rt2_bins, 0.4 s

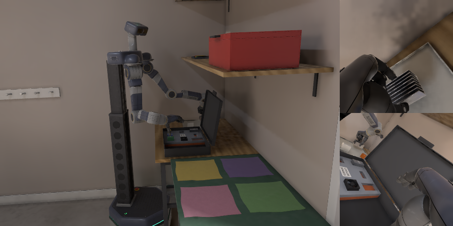R 354 -301 203, 29 44 -85, 47 71 53, 96, tips 15 -12 123, 21 106 124, 4 106 125, -13 107 122, -28 104 102. L 545 461 65, 0 0 -100, 16 -99 0, 25, tips 15 -18 124, 15 -73 125, 6 -45 62, -10 -41 56, -22 -41 51. Base. Camera 544 -1938 721, -13 96 -25, 99 12 -4

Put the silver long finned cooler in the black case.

0 128 128 128 128 128 128 0 128 128 128 128 128 128 128 128 128 128 128 128 128 128 128 128 128 138 128 128 128 228 128 128 128 128 128 128 128 128 128 128 127 127 128 128 128 128 128 128
